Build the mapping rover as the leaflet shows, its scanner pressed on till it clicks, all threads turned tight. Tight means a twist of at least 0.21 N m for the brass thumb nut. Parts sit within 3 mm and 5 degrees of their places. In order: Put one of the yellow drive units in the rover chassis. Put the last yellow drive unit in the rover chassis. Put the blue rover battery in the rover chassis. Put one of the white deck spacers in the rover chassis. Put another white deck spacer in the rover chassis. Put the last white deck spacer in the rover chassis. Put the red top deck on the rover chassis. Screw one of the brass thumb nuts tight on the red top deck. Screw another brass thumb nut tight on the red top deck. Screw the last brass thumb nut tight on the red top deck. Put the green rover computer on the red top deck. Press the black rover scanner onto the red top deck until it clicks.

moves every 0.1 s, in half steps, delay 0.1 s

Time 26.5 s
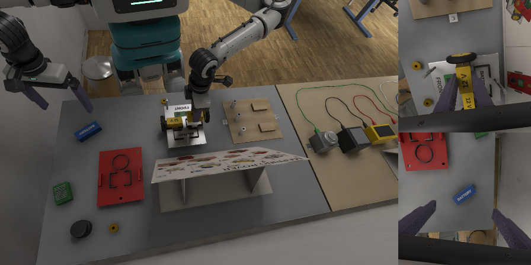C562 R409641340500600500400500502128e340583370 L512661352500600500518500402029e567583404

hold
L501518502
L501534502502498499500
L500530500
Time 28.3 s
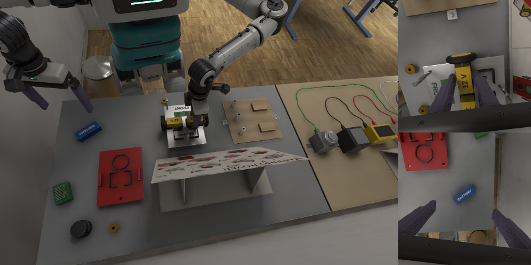C562 R409641340500600500400500502128e340583370 L513669352500600500519500402041e566588403

R500536500500484500496 L501450502
R500548500500468500500 L508430509500498500500e511456514
R500554500500452500492 L518418517500494500500
R500556500500442500500 L536424534500492500500
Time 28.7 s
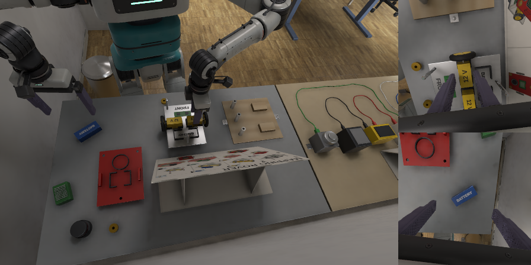C562 R409649340500600500401500484123e340585370 L514657354500600500520500402041e569580406

R500556500498438501496 L551438551500488500500
R502554499498440501500 L560450562500484500500
R500554500500446500500 L565460566503484501500
R499550498500462500500 L568470566503484501500
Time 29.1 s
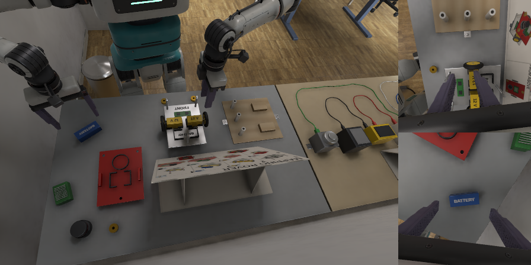C562 R409661340500600500418500442116e340588369 L525644365500600499530499405041e580575421

R499542498500480500500 L569476568502482499500e543494587
R500524500499492498500e502498499 L570480570502482499500e539498591
L571484571503482501500e532508593
L572490570502482499500e526514594
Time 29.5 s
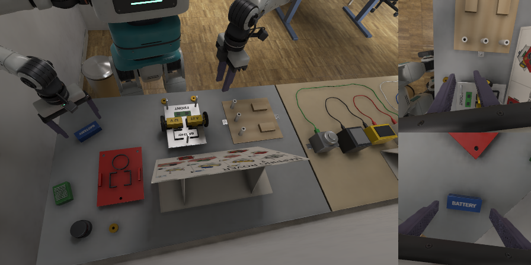C562 R409669340500600500428500431116e340588369 L540639380500600499542499409041e588576442

L571494571502482499500e520516599
R500500500 L570498570502484499500e513520600
L565504566502484499500
L551510551502486499500
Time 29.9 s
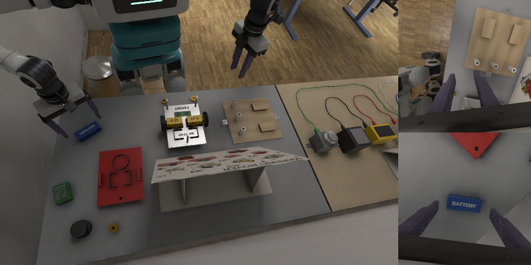C562 R409669340500600500427500431116e340588369 L555638395500600499554499416041e591580464

L537516536502490499500
L519512519
L506504506
hold
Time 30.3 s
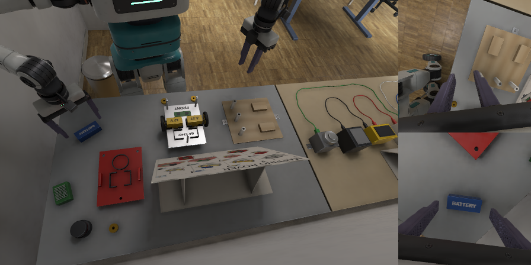C562 R409669340500600500427500431116e340588369 L562640402500600499559500419041e591583471

hold
hold
R503518501
R503534501500498500500
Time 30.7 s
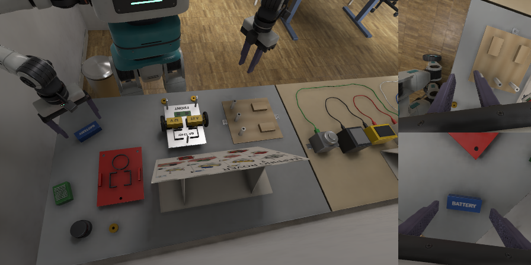C562 R409669340500600500427500431116e341588368 L562640402500600500559500419041e591583471

R502540499
R500538500
R500530500
R500520500
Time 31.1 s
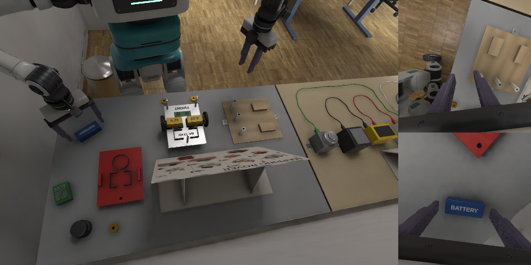C562 R409677340500600500428500431116e342590367 L562640402500600500559500419041e591583471

R500510500
hold
R500500500
R500500500500500500460
R500500500500500500460
R500500500500500500460
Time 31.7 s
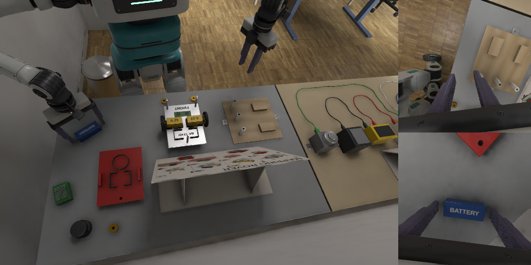C562 R409679340500600500428500431116e342590367 L562640402500600500559500419041e591583471

hold
R500500500500500500460
R500500500500500500460
R500500500500500500490
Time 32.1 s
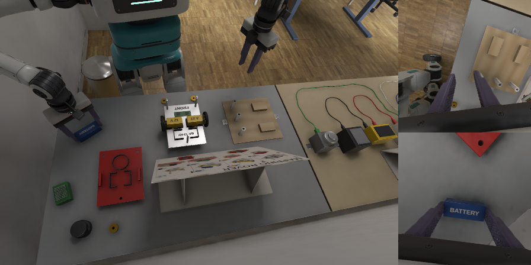C562 R409679340500600500428500431089e342590367 L562640402500600500559500419041e591583471

R500500500500500500490
R500500500500500500490
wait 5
R503478501
R510454501500502500500
R532436499500506500500
R558432499501510502500
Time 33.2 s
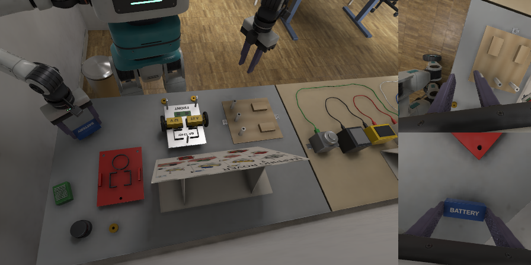C562 R411673340500600500427500432089e342590367 L562640402500600500559500419041e591583471

R577436499501512502500e554474443
R587446500500514500500e566470440
R592454499500516500500e578474439
R595460497500516500500e581476444
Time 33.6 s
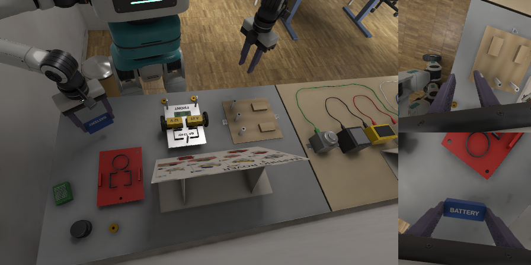C562 R431659340499600500420499441089e357583353 L562640402500600500559500419041e591583471

R598464498499516498500e585476451
R598468498499518498500e585478458
R599472499501518497500e589478465
R600476498501516497500
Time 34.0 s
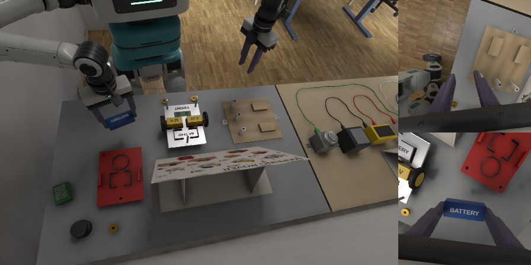C562 R449652340499600500413499450089e372579345 L562640402500600500559500419041e591583471

R602480497499516498500
R602484497499518498500
R603488499499518498500
R603494499499518498500
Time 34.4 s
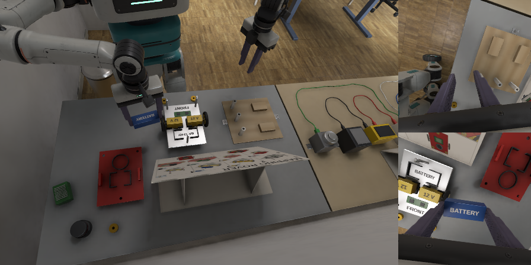C562 R475648339499600500407500464089e400576339 L562640402500600500559500419041e591583471

R600502498499516498500
R599510497499516498500
R595526497499516498500
R583542497499516498500
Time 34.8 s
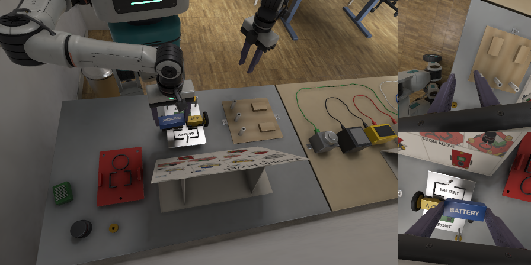C562 R497651339499600501403500476089e422578341 L562640402500600500559500419041e591583471

R557552497499510498500
R530550495499504498500
R510532496
hold
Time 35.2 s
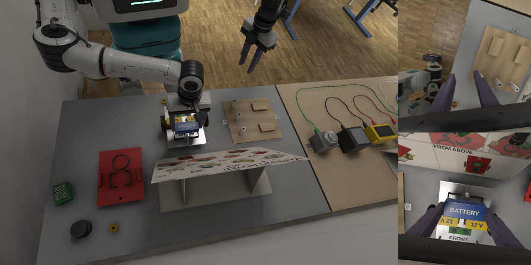C562 R505660339500600501402500481089e431584344 L562640402500600500559500419041e591583471

hold
hold
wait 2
R499518498
R499534498
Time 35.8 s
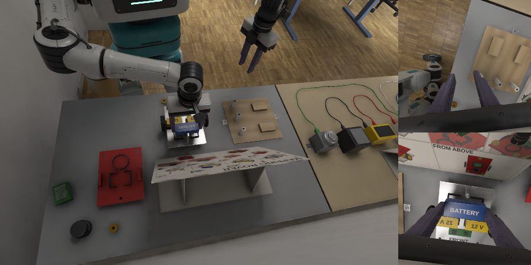C562 R505661339500600500402500481089e430585343 L562640402500600500559500419041e591583471

R500530500
R502514499e506500501
R500506500
R500506500
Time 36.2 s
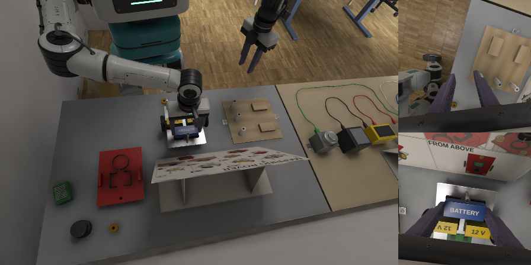C562 R505666339500600500402500481089e431586344 L562640402500600500559500419041e591583471

R500514500
R500516500
R500510500
hold
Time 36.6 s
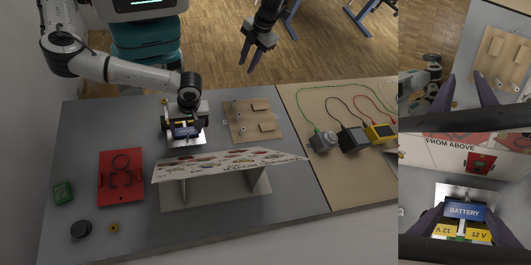C562 R505669339500600500402500481089e431588344 L562640402500600500559500419041e591583471

hold
R500502500500500500512
hold
hold
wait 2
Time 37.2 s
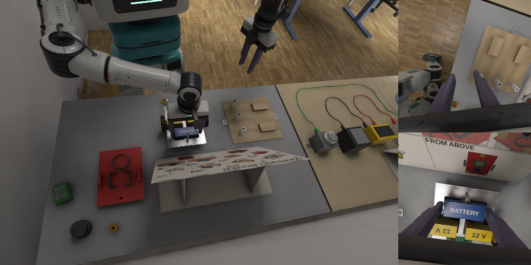C562 R505669339500600500402500481101e431588344 L562640402500600500559500419041e591583471

hold
R500486500 L500510496
R500464500 L498530485500498500500
R488442500500502500500 L491546468500496500500
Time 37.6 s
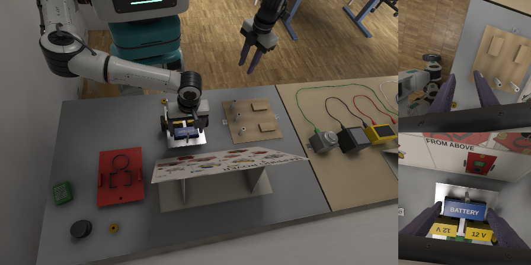C562 R505666339500600500402500481101e431586343 L562643401500600500559500419041e591583469

R469426500500504500500 L486554447500494500500
R446424501500506500500 L483558432500492500500
R427434501500508500500 L481560429500492500500
R414448502501510502500 L483558440498494501500e493502433
